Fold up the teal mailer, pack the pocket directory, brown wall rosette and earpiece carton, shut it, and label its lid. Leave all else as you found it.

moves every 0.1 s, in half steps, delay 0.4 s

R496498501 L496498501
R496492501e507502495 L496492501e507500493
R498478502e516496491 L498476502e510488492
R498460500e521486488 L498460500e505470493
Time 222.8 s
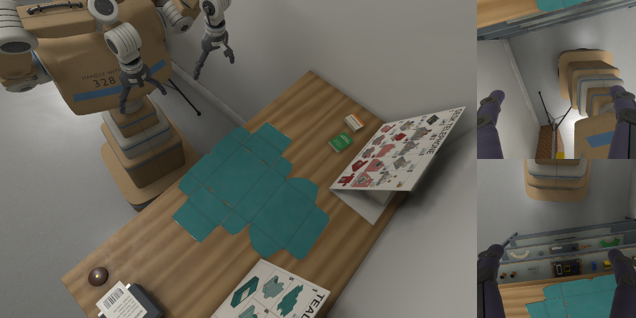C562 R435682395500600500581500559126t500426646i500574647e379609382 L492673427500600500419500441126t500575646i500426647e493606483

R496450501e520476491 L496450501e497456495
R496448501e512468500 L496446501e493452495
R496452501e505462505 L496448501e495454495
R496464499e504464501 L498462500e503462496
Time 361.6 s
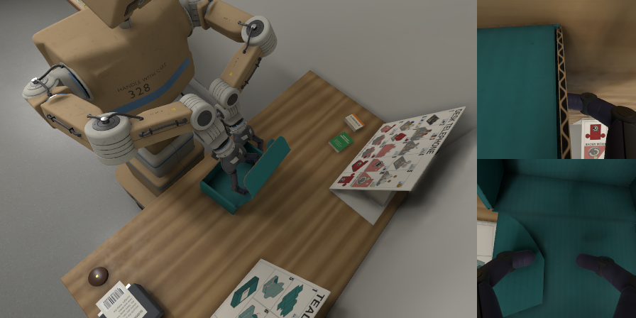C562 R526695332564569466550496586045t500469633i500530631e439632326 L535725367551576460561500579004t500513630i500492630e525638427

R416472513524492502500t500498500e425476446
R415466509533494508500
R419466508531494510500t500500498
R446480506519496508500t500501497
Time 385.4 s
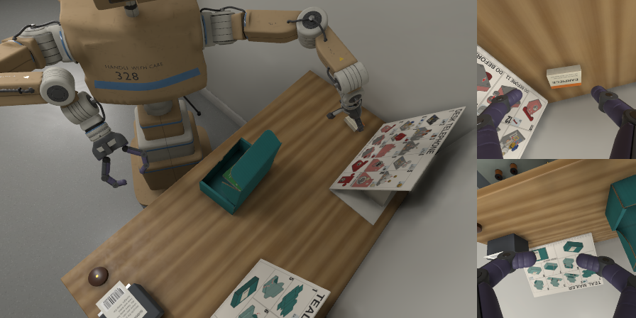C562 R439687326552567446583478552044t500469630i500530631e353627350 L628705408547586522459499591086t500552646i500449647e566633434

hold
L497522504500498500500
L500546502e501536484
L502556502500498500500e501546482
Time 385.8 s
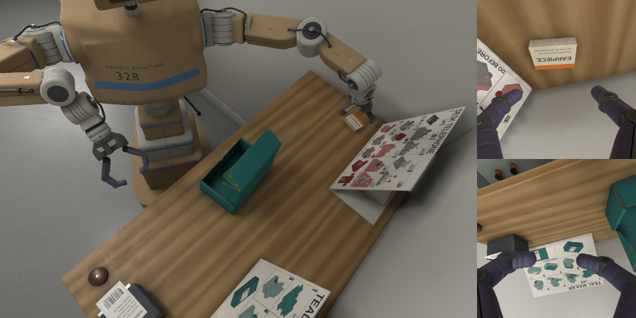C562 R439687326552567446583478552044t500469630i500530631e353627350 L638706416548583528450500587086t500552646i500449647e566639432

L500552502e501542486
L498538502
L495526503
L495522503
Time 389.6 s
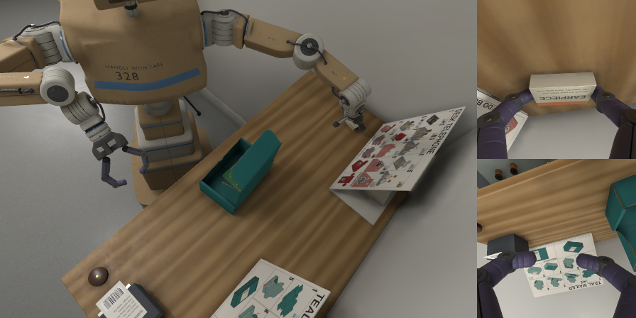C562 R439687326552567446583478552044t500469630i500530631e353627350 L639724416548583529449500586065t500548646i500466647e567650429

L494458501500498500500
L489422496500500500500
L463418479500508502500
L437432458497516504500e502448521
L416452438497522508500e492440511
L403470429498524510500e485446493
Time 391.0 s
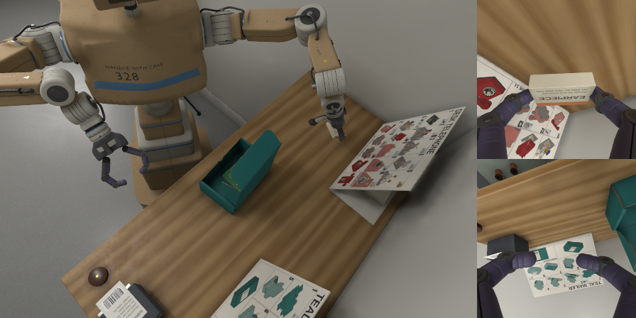C562 R439687326552567446583478552044t500469630i500530631e353627350 L605703389546588510479499598064t500547646i500466647e563628431

L368486521505554517500e492466531
L371488529507554518500e495474530
L370488531507554518500e496482524
L370488531507554518500e494484513
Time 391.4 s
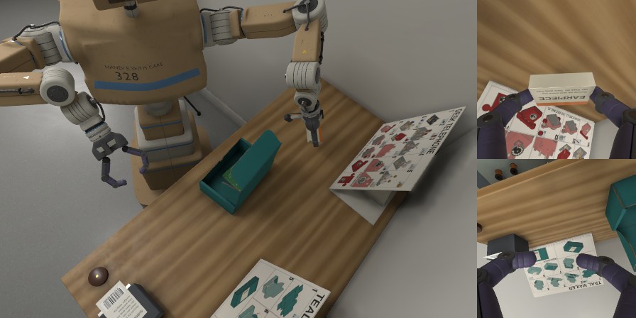C562 R439687326552567446583478552044t500469630i500530631e353627350 L577699382538593497513498599064t500547646i500466647e560619433

L370490521507556518500e488482500
L373490503507554518500e479478480
L379492472504542509500e459470444
L388494443498528502500
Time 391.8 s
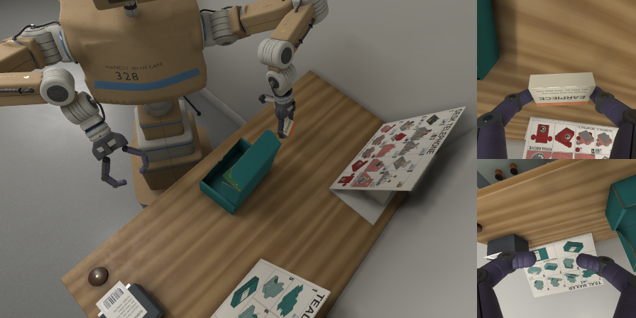C562 R439687326552567446583478552044t500469630i500530631e353627350 L551697387525596488549498587064t500547646i500466647e558615439

L403500417494520497500
L420502404493516495500
L443510400488504490500
L465520400480490486500
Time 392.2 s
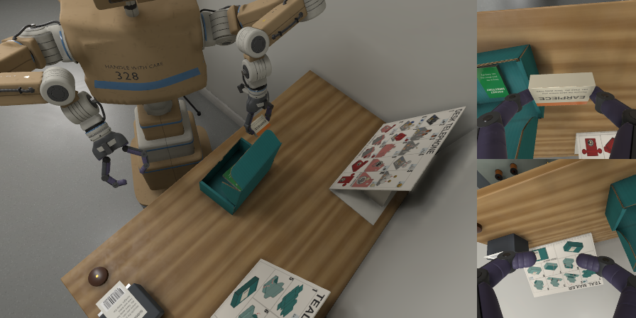C562 R439687326551567446583478552044t500469630i500530631e353627350 L527696381517597483573499568064t500547646i500466647e550608429

L484538412475482481500
L493554430475482479500
L497568451477484482500
L499574473481488484500
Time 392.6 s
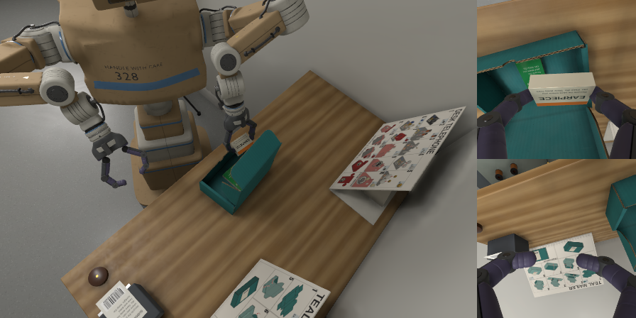C562 R439687326552567446583478552044t500469630i500530631e353627350 L516698360524594475575499567064t500547646i500466647e534608410

L500562490488494490500e461546456
L498546498495498495500
L498534502
L499528504
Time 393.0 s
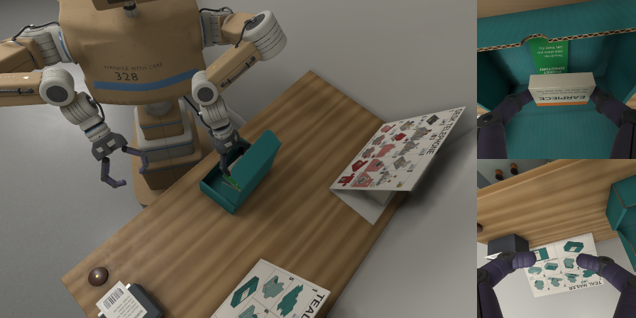C562 R439687326552567446583478552044t500469630i500530631e353627350 L516708349539586466567499574064t500547646i500466647e524614398

L499516504
hold
hold
hold
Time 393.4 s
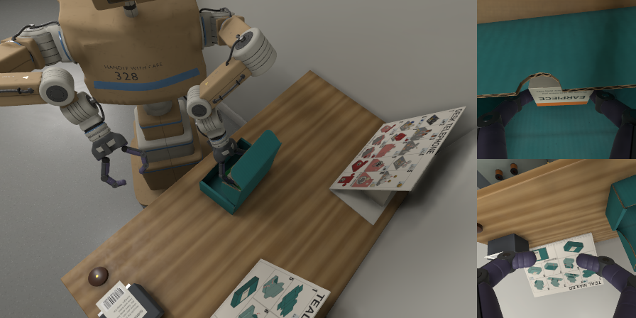C562 R439687326552567446583478552044t500469630i500530631e353627350 L516719348542583464565500576064t500547646i500466647e518623391

hold
hold
L504498503
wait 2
L500498502
hold
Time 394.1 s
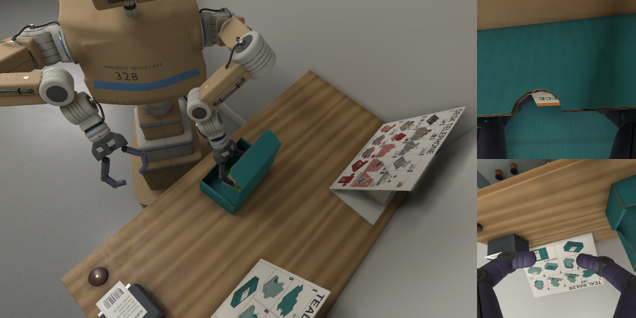C562 R439687326552567446583478552044t500469630i500530631e353627350 L516720348542583464566500576064t500547646i500466647e519623391

hold
Rt500496505i500505505
Rt500484513i500517513
Rt500468516i500533516
Rt500467511i500536511
Rt500476504i500523504
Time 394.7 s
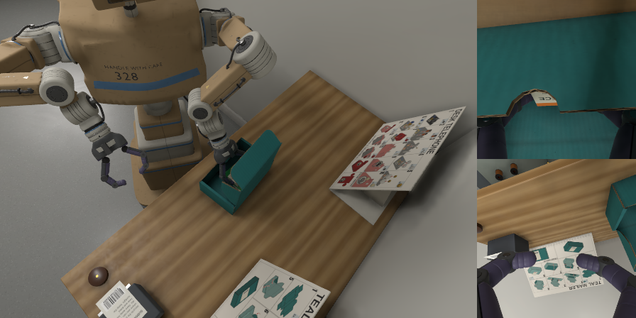C562 R439687326552567446583478552046t500469631i500531632e353627350 L516720348542583464566500576064t500547646i500466647e519623391

Rt500485499i500514499
Rt500492499i500506499
hold
R495498503t500503500i500495500 Lt500491500i500513497
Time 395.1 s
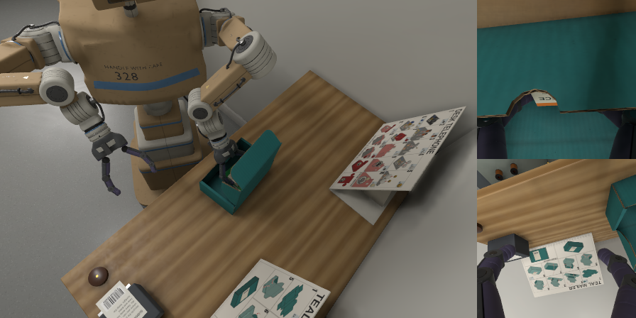C562 R439687326552567446583478552119t500433647i500568647e353627350 L516720348542583464566500576064t500547646i500466647e519623391

R468498506503504505500t500513500i500487500 Lt500497500i500505499
R437500511506506511500 L500494502t500501500i500499500
R419498512507508516500t500510500i500489500 L499470504t500503500i500497500
R415500511507510516500t500507500i500488500 L499442508t500505500i500496500
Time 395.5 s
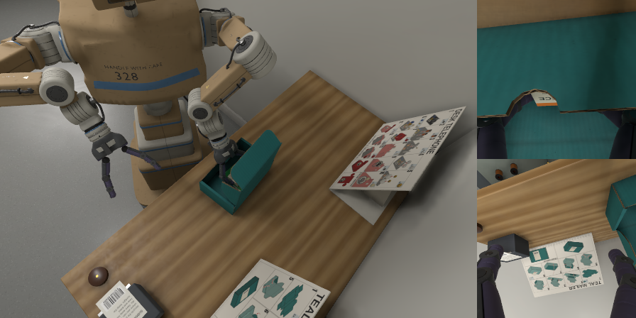C562 R438687326552567446583478552126t500426646i500573646e353627350 L516720348542583464566500576064t500547646i500466647e519623391

R415500511507510516500t500505500i500488500e452474528 L494416519507504507500t500508500i500485500
R414500513509510516500t500505500i500488500e451470534 L490404533515510517500t500505500
R416498513509510516500t500506500i500490500e453468536 L485410550518524524500t500499500i500490500
R417500511509510516500t500507500i500495500e455478534 L483426562518538526500t500495500
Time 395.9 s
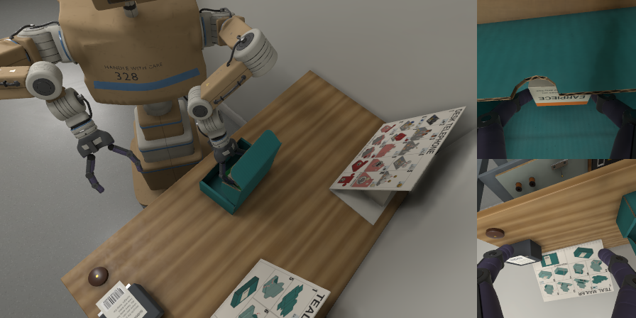C562 R425687328544572447586482547104t500439646i500559647e346625352 L516716348542583463566500576069t500550646i500464647e519622391

R417502511507508518500t500508500i500496500e455486533 L481444572514548525500t500495500
R419502512507508516500t500508500e457488535 L478458577510554524500
R415500511509510516500t500502500i500490499e459486537 L477460581507558526500
R421500510507510516500i500499500e465486536 L478464575508556524500
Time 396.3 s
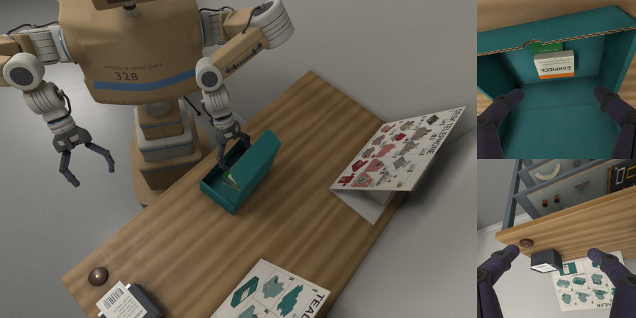C562 R405688330531580449591490540081t500448646i500545647e333618361 L513697357524591467577502564085t500553646i500451647e533608409

R448500507504506511500t500501499e482492523 L485476550507538516500
Rt500503500 L492490521
L497498504502504502500
Rt500502500
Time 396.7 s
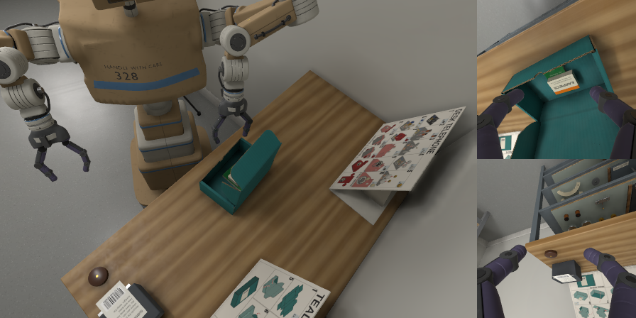C562 R389689332520585452594497534070t500454646i500540646e325616367 L508689371499595468593513534083t500550646i500451647e547608424

hold
hold
hold
R498498502
